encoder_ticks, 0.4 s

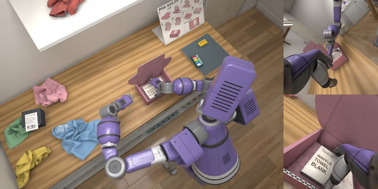R joints 65 19 -62 107 10 -93 65, 492 -5 837, 0 0 -100, 100 -5 0, 96, tips 16 -14 121, 21 109 122, 4 107 125, -13 107 122. L joints 122 80 -102 109 -51 52 102, 455 251 997, 27 -14 -95, -5 99 -16, 41, tips 15 -19 124, 21 -75 126, 4 -75 125, -13 -76 121. Torso joints 432. Base. Camera 31 455 2212, 32 -24 -92, -57 -82 2
2786,2266,1344,3271,2161,995,2792,96,16,-14,121,21,109,122,4,107,125,-13,107,122,3441,2958,889,3287,1463,2642,3211,41,15,-19,124,21,-75,126,4,-75,125,-13,-76,121,432,0,0,2048

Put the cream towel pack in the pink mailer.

2787,2266,1345,3270,2162,994,2792,96,15,-17,120,21,111,121,4,110,124,-13,109,121,3441,2958,889,3287,1463,2641,3211,41,15,-19,125,21,-76,126,4,-75,125,-13,-76,121,432,0,0,2048
